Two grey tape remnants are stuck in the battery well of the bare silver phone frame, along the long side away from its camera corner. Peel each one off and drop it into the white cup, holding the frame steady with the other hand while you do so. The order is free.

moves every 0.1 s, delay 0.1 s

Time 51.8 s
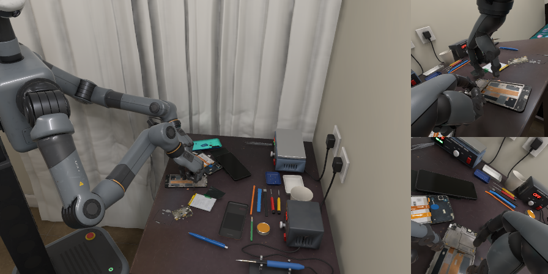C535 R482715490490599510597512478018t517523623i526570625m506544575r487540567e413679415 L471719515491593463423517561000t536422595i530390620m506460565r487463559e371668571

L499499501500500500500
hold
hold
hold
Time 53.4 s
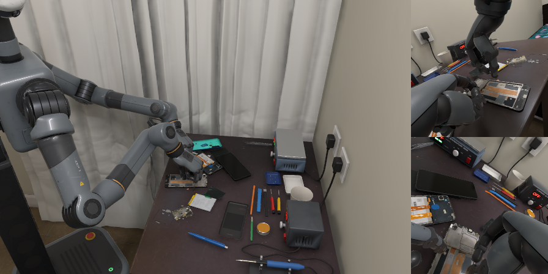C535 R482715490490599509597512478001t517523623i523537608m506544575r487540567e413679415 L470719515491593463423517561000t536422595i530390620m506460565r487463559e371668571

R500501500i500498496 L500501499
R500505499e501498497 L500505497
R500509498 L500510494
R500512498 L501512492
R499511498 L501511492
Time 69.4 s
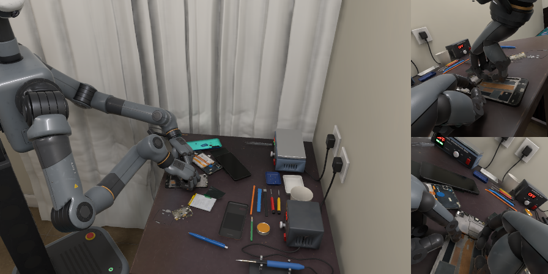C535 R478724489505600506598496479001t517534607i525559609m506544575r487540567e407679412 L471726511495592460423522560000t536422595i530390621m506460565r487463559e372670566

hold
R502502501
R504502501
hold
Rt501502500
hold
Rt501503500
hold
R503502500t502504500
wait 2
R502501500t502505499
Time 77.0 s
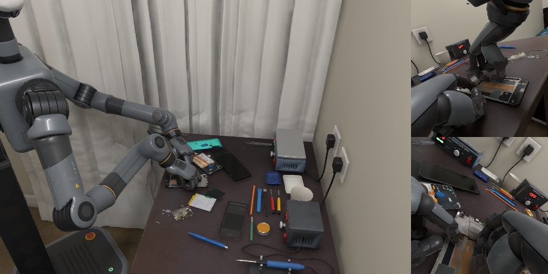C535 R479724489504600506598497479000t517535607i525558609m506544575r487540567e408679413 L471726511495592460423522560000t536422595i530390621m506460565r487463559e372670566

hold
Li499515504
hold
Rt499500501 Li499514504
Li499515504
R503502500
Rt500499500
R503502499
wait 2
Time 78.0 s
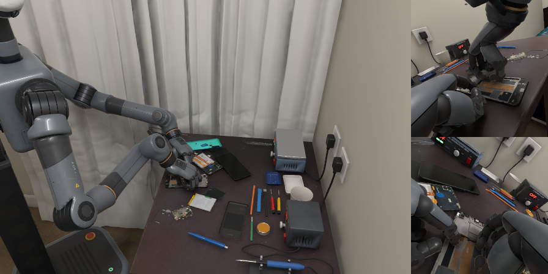C535 R480724489504600506598497479001t517533608i525558609m506544575r487540567e408679413 L471726511495592460423522560000t536422595i530390621m506460565r487463559e372670566

Rt500501500
hold
Rt500502500 Li499515503
R502501500
hold
Rt500502500
Li499516504
Rt500503499 Li499517504
hold
R501501500 Li498517505
hold
Rt500503499 Li498518505
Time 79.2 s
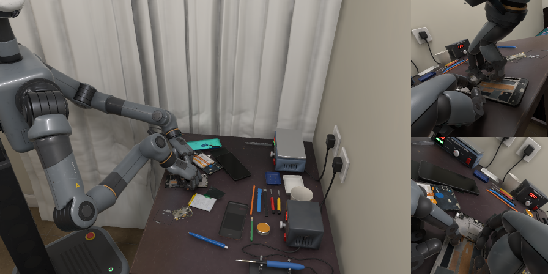C535 R480724489504600506598497479000t517534608i525558609m506544575r487540567e408679413 L471726511495592460423522560000t536422595i530390620m506460565r487463559e372670566

Rt501500500 Li499517505
Rt500499500 Li499516505
hold
hold
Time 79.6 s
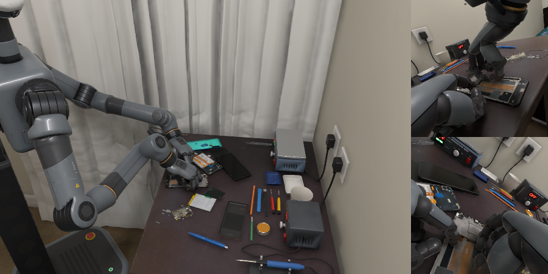C535 R480724489504600506598497479000t517535607i525558609m506544575r487540567e408679413 L471726511495592460423522560000t536422595i529390621m506460565r487463559e372670566

hold
R507487501498502502500
R511476501496504504500
R509481502
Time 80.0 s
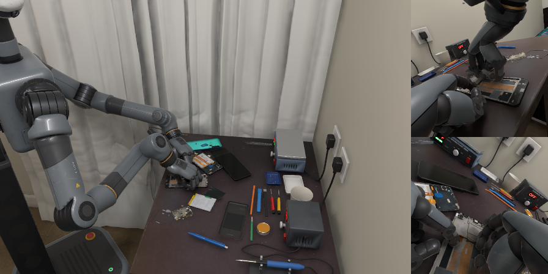C535 R481720489502600504597499477000t517535607i525559609m506544575r487540567e412680416 L471726511495592460423522560000t536422595i529390621m506460565r487463559e372670566

hold
hold
Li499516504
hold
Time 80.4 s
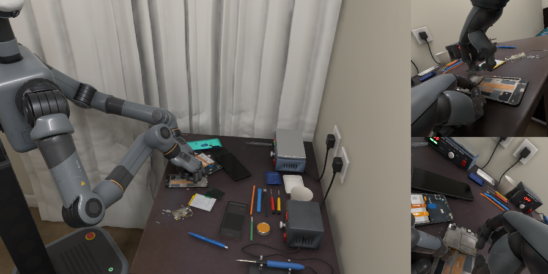C535 R483717489501600502597500475000t517535607i525559609m506544575r487540567e413680417 L471726511495592460423522560000t536422595i529390621m506460565r487463559e372670566

Rt499496504i500505506
Rt499485513i501519515
Rt499466516i503536516
Rt501461511i503537509
Rt501470503
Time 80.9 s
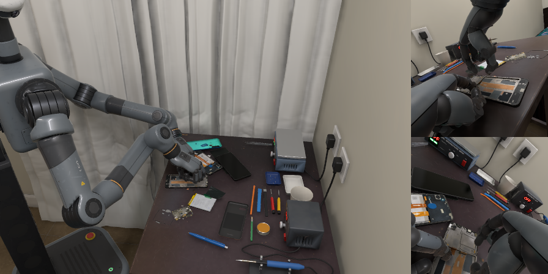C535 R483717489501600502597500475037t516512623i527586626m506544575r487540567e413680417 L471726511495592460423522560000t536422595i529390621m506460565r487463559e372670566

Rt501483498i501513497
Rt500493498 Li499515504
Rt500496499
hold
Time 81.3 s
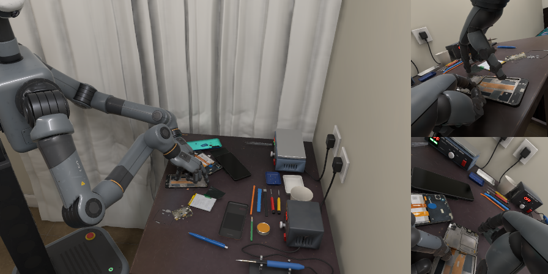C535 R483717489501600502597500475070t517488622i529605624m506544575r487540567e413680417 L471726511495592460423522560000t536422595i529390621m506460565r487463559e372670566

Rt500502500i499493501
Rt500508502i499487502
Rt500513502i498484501
Rt500513501i499487500
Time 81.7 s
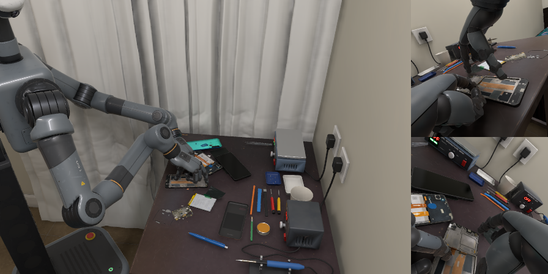C535 R483717489501600502597500475062t517491623i528596625m506544575r487540567e413680417 L471726511495592460423522560000t536422595i529390621m506460565r487463559e372670566

Ri499489500
Rt500504499i499488500
Rt500504498i499488500 Li499515503
Rt500509500i499488500
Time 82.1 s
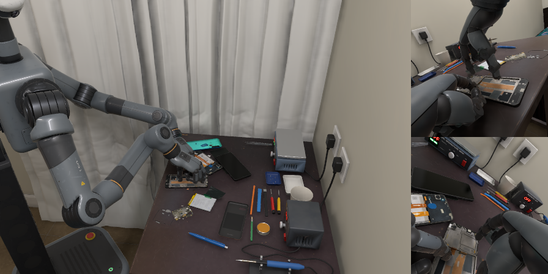C535 R483717489501600502597500475043t517503624i527580625m506544575r487540567e413680417 L471726511495592460423522560000t536422595i530390621m506460565r487463559e372670566

Rt500511500i500495500
Rt500511500i500495500 Li499516504
Rt500509500 Li499515504
Rt500509500
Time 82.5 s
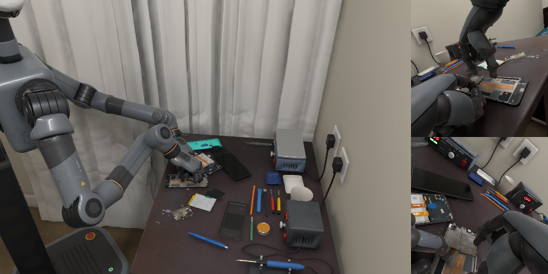C535 R483717489501600502597500475026t517515624i526571625m506544575r487540567e413680417 L471726511495592460423522560000t536422595i530390620m506460565r487463559e372670566

Rt500501500i500495499m500500499 Li499515505
Rt501509498i499488497m500500497r500500497
Rt500503500i500501500m500499500r500500499 Li499516505
Rt500506499i500499499m500499500
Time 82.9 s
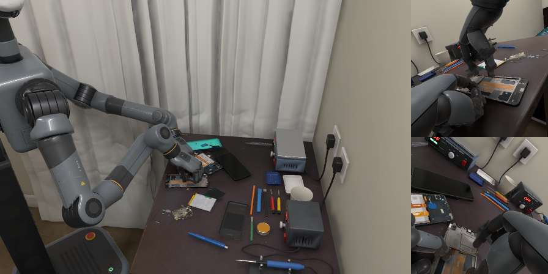C535 R482717489501600502597500475015t517522623i525563623m506544573r487540566e413680417 L471726511495592460423522560000t536422595i530390620m506460565r487463559e372670566

Rt499499501i500507502m500500502r500500502
Rr500500501
hold
Ri499493500
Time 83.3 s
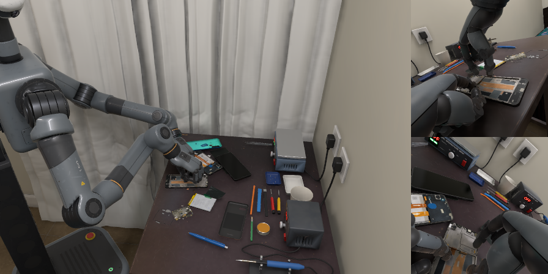C535 R483717489501600502597500475017t517523624i525569625m506544575r487540567e413680417 L471726511495592460423522560000t536422595i530390620m506460565r487463559e372670566

Ri499487497
Ri499487496
Ri499487496
Ri499488495
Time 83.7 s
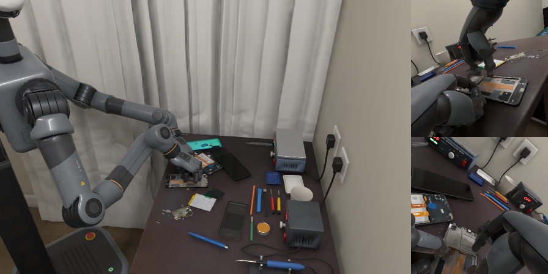C535 R483717489501600502597500475011t517522624i524556622m506544575r487540567e413680417 L471726511495592460423522560000t536422595i530390620m506460565r487463559e372670566

Ri499488494
hold
Ri499494496 Li499517505
Ri500496496
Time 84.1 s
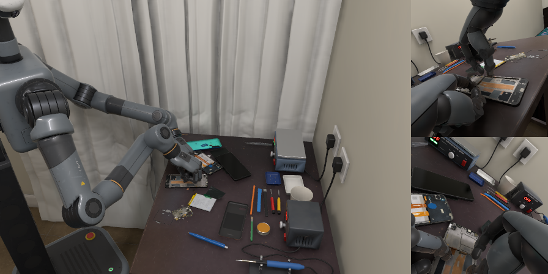C535 R483717489501600502597500475004t517523624i523543616m506544575r487540567e413680417 L471726511495592460423522560000t536422595i530390620m506460565r487463559e372670566

hold
Ri500498497
Ri500498497
Ri500498497
R501501500500501501500i500498497 Li499516504
R502503499500501502500i500498497
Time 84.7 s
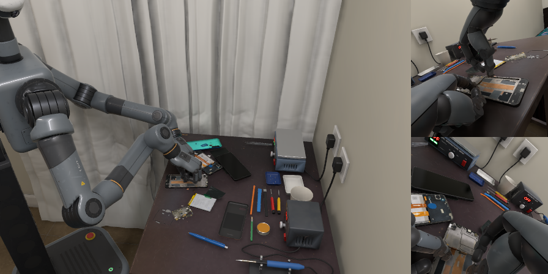C535 R482717489501600502597500475002t517523624i523538610m506544575r487540567e413680417 L471726511495592460423522560000t536422595i529390621m506460565r487463559e372670566

R503506498501500504500i500498497
R503507498501500505500i500499497
R503507498501500505500i500499497
hold
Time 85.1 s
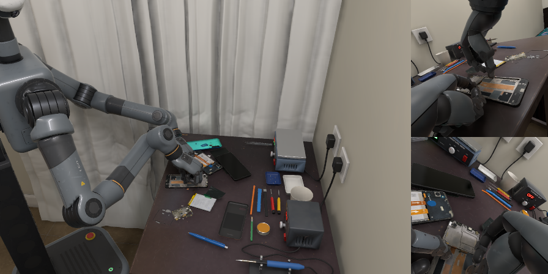C535 R483719489495600503597506475001t517522624i523536606m506544575r487540567e413680417 L471726511495592460423522560000t536422595i529390621m506460565r487463559e372670566

R502502499 Li499515504
hold
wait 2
R501502500 Li499515504
R502504500
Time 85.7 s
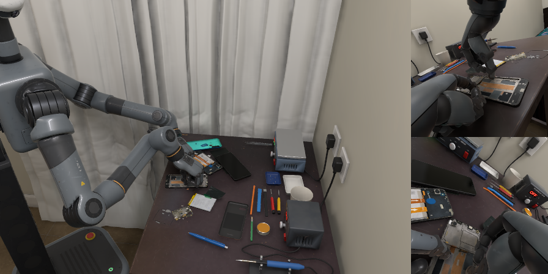C535 R483720488494600503597507475001t517522624i523535604m506544575r487540567e413680417 L471726511495592460423522560000t536422595i529390621m506460565r487463559e372670566

R502505500
R502504501
R501501500
Li499515504
hold
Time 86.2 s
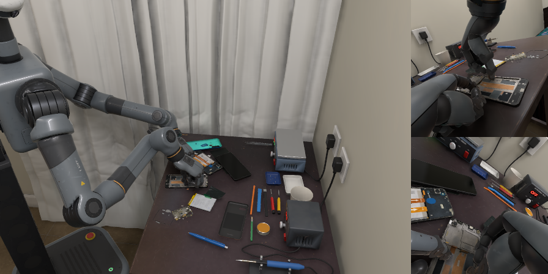C535 R483720488493600503597507475001t516522624i523535604m506544575r487540567e413680417 L471726511495592460423522560000t536422595i530390621m506460565r487463559e372670566

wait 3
R503501501
R504501501
R504501500
R504501500
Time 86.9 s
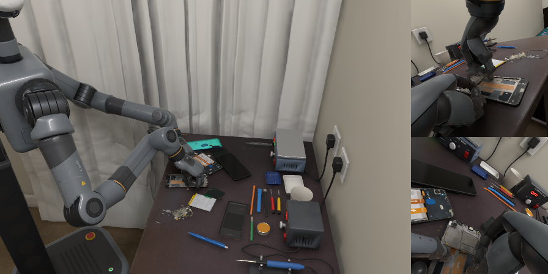C535 R484720488493600503597507475001t516522624i523535604m506544575r487540567e413680418 L471726511495592460423522560000t536422595i530390621m506460565r487463559e372670566

hold
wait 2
R502502500
hold
R502502500
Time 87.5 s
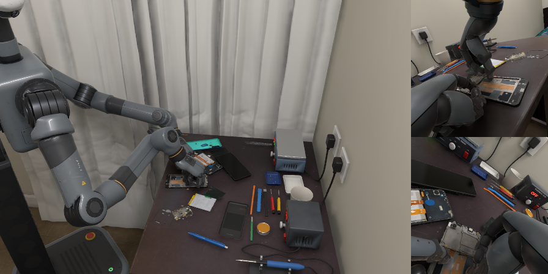C535 R485720488493600503597507475002t516521624i523535604m506544575r487540567e414680418 L471726511495592460423522560000t536422595i530390621m506460565r487463559e372670566

hold
hold
hold
R502501500
R502500500
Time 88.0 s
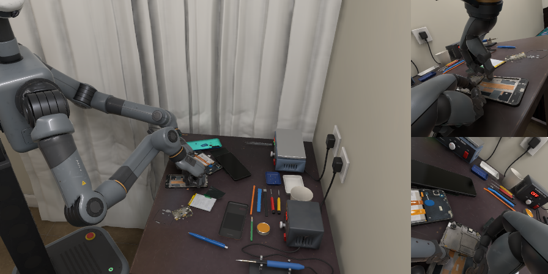C535 R485720488493600503597507475002t516521624i523535604m506544575r487540567e414680418 L471726511495592460423522560000t536422595i530390621m506460565r487463559e372670566

hold
hold
hold
R500499500501500494500
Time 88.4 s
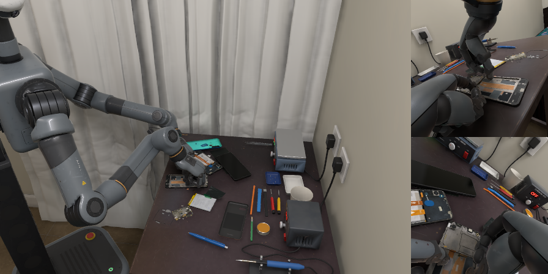C535 R485720488493600503597507475002t516521624i523535604m506544575r487540567e414680418 L471726511495592460423522560000t536422595i530390621m506460565r487463559e372670566

R499498500502500488500
R497498499502500485500
R497498499502500485500
R498499500501500491500
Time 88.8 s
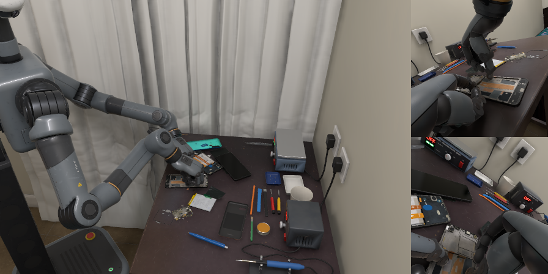C535 R485719488511599506596491475002t516521624i523535604m506544575r487540567e408680414 L471726511495592460423522560000t536422595i530390621m506460565r487463559e372670566

hold
hold
hold
R500500500500500493500
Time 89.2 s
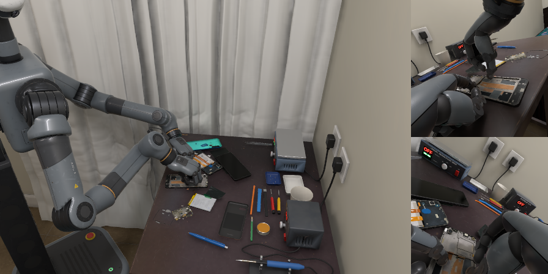C535 R484718488516599506596486475002t516521624i523535604m506544575r487540567e407680413 L471726511495592460423522560000t536422595i530390621m506460565r487463559e372670566

R498500500500500486500
R496500500500500484500
R496500500500500485500e492497493
R498501500501500490500
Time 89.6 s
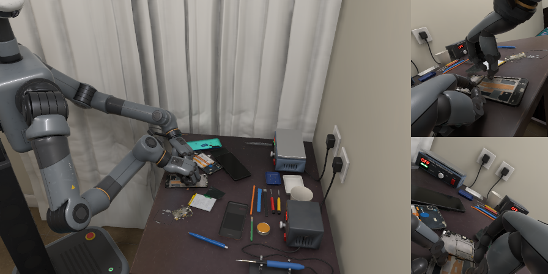C535 R483717488534594506592469475002t516521624i523535604m506544575r487540567e403679411 L471726511495592460423522560000t536422595i530390621m506460565r487463559e372670566

hold
hold
hold
R499500500499500494500
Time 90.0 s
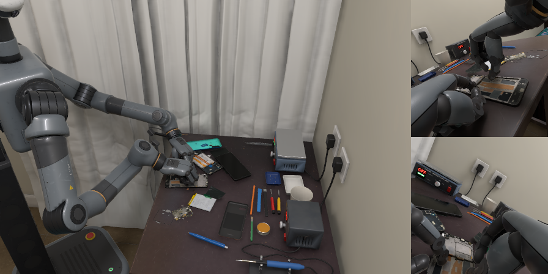C535 R483717488539592507589464474002t516521624i523535604m506544575r487540567e403679410 L471726511495592460423522560000t536422595i530390621m506460565r487463559e372670566

R497500500499500487500
R496501500500500485500
R496501500500500486500
R498502500500500491500
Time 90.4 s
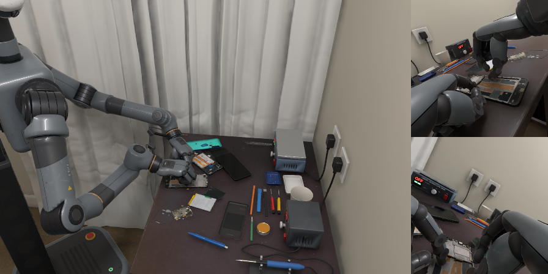C535 R482717488555584506582448475002t516521624i523535604m506544575r487540567e401679409 L471726511495592460423522560000t536422595i530390621m506460565r487463559e372670566

hold
hold
hold
R501501500500500498500 Li499515504
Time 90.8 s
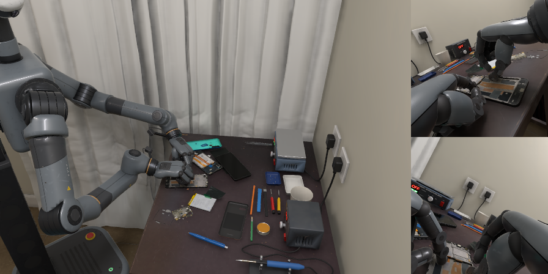C535 R481717488559580506579444475002t517522624i523535604m506544575r487540567e400679409 L471726511495592460423522560000t536422595i530390621m506460565r487463559e372670566

R500500500500500496500
R499500500500500495500
R499499500500500494500
hold
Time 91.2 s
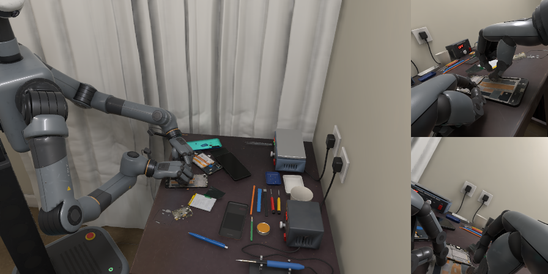C535 R481716488565576506575438475001t517522624i523535604m506544575r487540567e400679409 L471726511495592460423522560000t536422595i530390621m506460565r487463559e372670566

hold
hold
R500500500500500497500
R499499500500500494500
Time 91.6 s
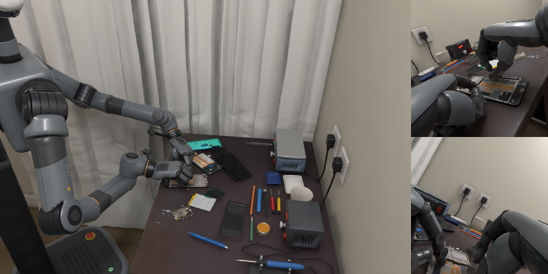C535 R480716488567574506573436475002t517521624i523535604m506544575r487540567e400679409 L471726511495592460423522560000t536422595i530390621m506460565r487463559e372670566

R498499500500500493500
R499500500500499494500
R499500501500499496500
hold
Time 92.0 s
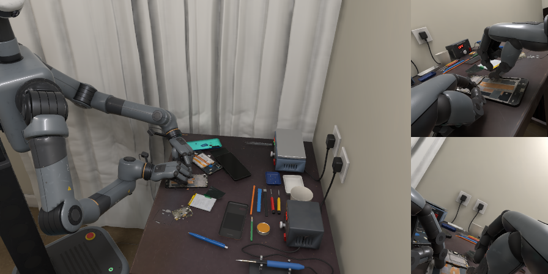C535 R480715488573568506567430475002t516522624i523535604m506544575r487540567e400679409 L471726511495592460423522560000t536422595i530390621m506460565r487463559e372670566

R501500500
hold
hold
hold
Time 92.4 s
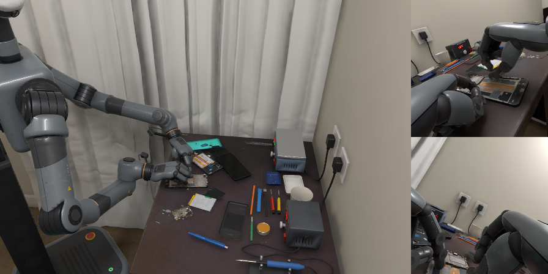C535 R480715488573568506567430475001t516522624i523535604m506544575r487540567e400679409 L471726511495592460423522560000t536422595i530390621m506460565r487463559e372670566

R502501500
hold
R503501500
hold
R503501500
hold
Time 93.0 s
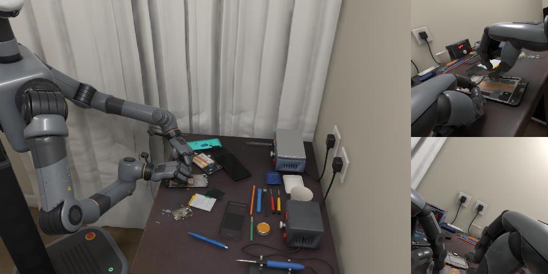C535 R480715488573568507567430475002t516521624i523535604m506544575r487540567e400679409 L471726511495592460423522560000t536422595i530390620m506460565r487463559e372670566

hold
hold
R503501500
hold
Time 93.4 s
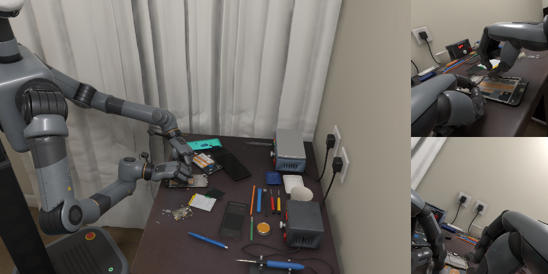C535 R480715488573568507567430475001t516522624i523535604m506544575r487540567e400679409 L471726511495592460423522560000t536422595i530390620m506460565r487463559e372670566

R504500500
R504500500
hold
hold
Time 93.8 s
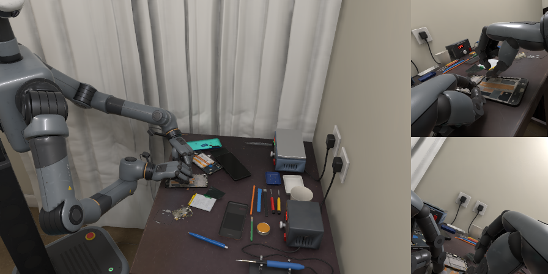C535 R481714488573568506567430475000t517523624i523535604m506544575r487540567e401679410 L471726511495592460423522560000t536422595i530390620m506460565r487463559e372670566

hold
R502501500
R503501500 Li499515504
R503501500 Li499515504
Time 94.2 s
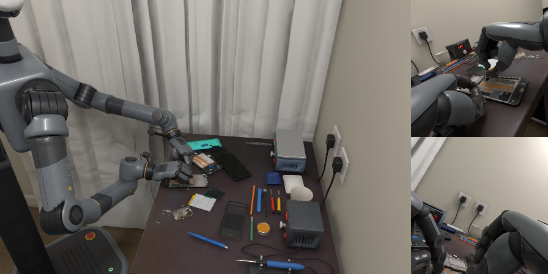C535 R482714488573568506567430475001t517523624i523535604m506544575r487540567e401679410 L471726511495592460423522560000t536422595i530390620m506460565r487463559e372670566

R503501500 Li499515504
hold
hold
hold
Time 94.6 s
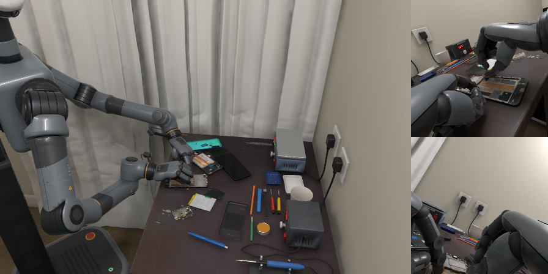C535 R482714488573568506567430475001t517523624i523535604m506544575r487540567e401679410 L471726511495592460423522560000t536422595i530390620m506460565r487463559e372670566

R501503500500500503500
R502504500500500506500
R503504500500501510500
R503504500500501512500e502499499
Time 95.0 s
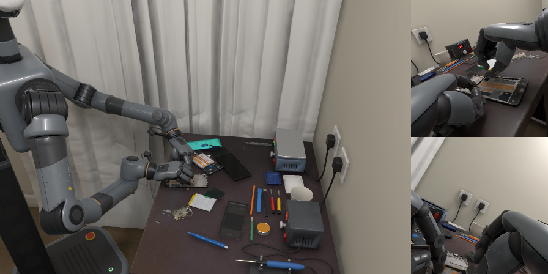C535 R482715488569572507571434475000t517524624i523535604m506544575r487540567e401679410 L471726511495592460423522560000t536422595i530390620m506460565r487463559e372670566

R502503500500500509500e502499498
hold
hold
hold
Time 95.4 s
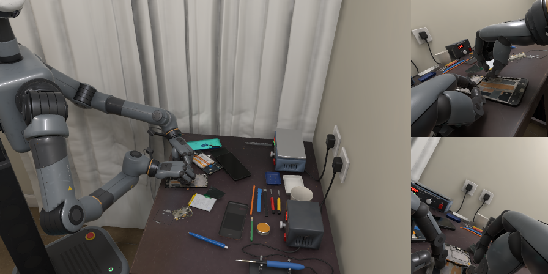C535 R483716488562579506577442475000t517523624i523535604m506544575r487540567e401678409 L471726511495592460423522560000t536422595i530390620m506460565r487463559e372670566

hold
R504501501500500507500 Li499515505
R506502501501499514500
R506502501501499517500
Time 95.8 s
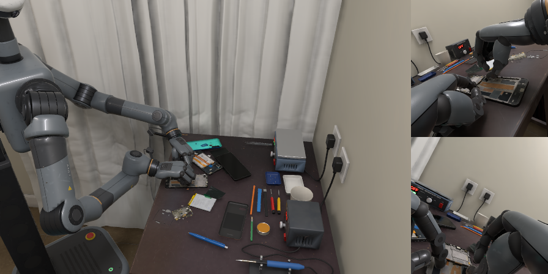C535 R483717488556583507581447475000t516523624i523535604m506544575r487540567e401679409 L471726511495592460423522560000t536422595i530390621m506460565r487463559e372670566

R505503500500499518500 Li499514504
R505502500500500518500
R505503500501500518500 Li499513504
R505503501501499518500e512499504
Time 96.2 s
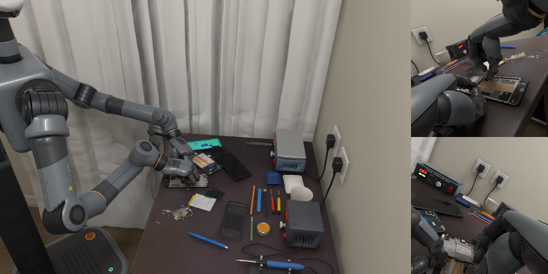C535 R484718488533594508592470475000t516523624i523535604m506544575r487540567e404679411 L471726511495592460423522560000t536422595i530390621m506460565r487463559e372670566

R505504501500499518500
R505504500500499517500
R504505500500499517500
R504505500500500518500 Li499513503
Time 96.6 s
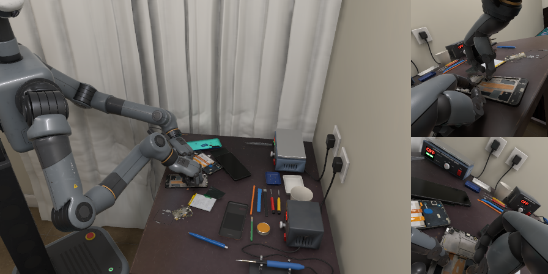C535 R485720489508599510597495477000t516523624i523535604m506544575r487540567e409679414 L471726512495592460423522560000t536422595i530390621m506460565r487463559e372670566

R504505501501500517500
R503503501501500510500 Li499513503
R501502500500500504500 Li499514504
Li499514504
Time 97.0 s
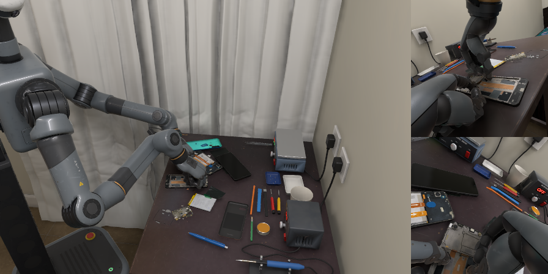C535 R485721489489599511596513477000t516523624i523535604m506544575r487540567e413680417 L471726511495592460423522560000t536422595i530390620m506460565r487463559e372670566

R501501500 Li499514504
Li499514504
R500501501 Li499514504
R498501500
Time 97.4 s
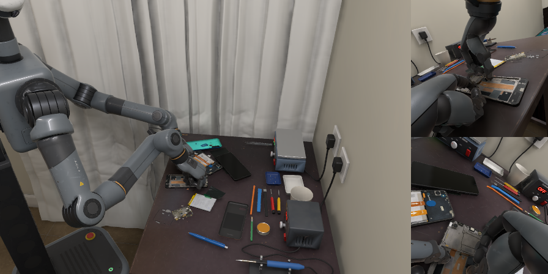C535 R485721489488599510596514477000t516523624i523535604m506544575r487540567e413680417 L471726511495592460423522560000t536422595i530389620m506460565r487463559e372670566

hold
R500501500
Li499515505
Li499515505
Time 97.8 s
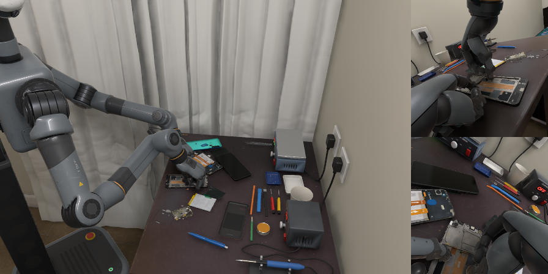C535 R484721489488599510596514477000t516523624i523535604m506544575r487540567e412680416 L471726511495592460423522560000t536422595i530389620m506460565r487463559e372670566

R501501501500500499500 Li499515505
R501500501499499495500 Li499515504
R501498500497499490500 Li499515504
R500498500497500487500 Li499515504
